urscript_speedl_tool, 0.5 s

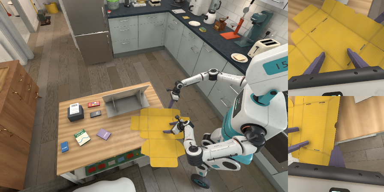R 273 1122 801, -22 92 -33, 2 35 94, 0. L 237 1134 597, -43 83 36, 65 0 76, 89. Base. Camera 1913, 2 76 65, 100 -2 0

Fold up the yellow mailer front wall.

speedl(in_tool([0.038, -0.165, 0.037, -0.27, -0.17, -0.06]), a=5) # right
rq_move(255) # right
speedl(in_tool([0.001, 0.001, 0.000, 0.00, 0.00, 0.00]), a=5) # left
rq_move(76) # left
set_base([0.000, 0.000, 0.000])
